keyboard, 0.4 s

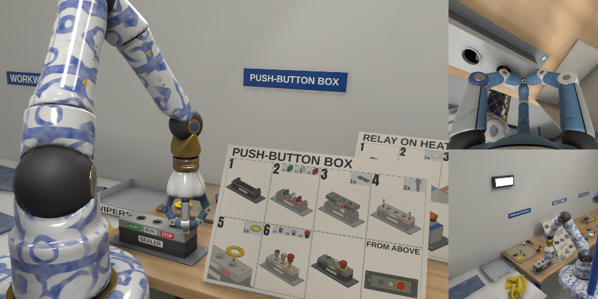R -79 406 886, 1 100 0, 89 0 -46, 9, tips 0 -13 131, 11 6 131, -10 7 131. Base. Camera 468, 1 23 97, 100 -3 0

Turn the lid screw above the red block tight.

> s1 q46 z3
